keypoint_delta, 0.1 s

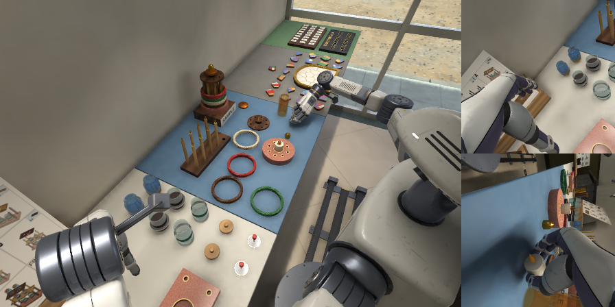R 291 770 931, -59 78 19, -31 0 -95, 30, tips 15 24 124, 24 69 125, 6 69 125, -10 40 64, -21 39 57. L -230 462 181, 0 100 0, 68 0 -73, 96, tips 15 12 123, 21 -106 124, 4 -106 125, -13 -107 122, -28 -104 102. Base. Camera 792, -2 74 67, 100 3 0

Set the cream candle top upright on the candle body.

R500500500495499486504499515t501513497i499493499m500492498r500500497l501501498 L500500500 B500500500
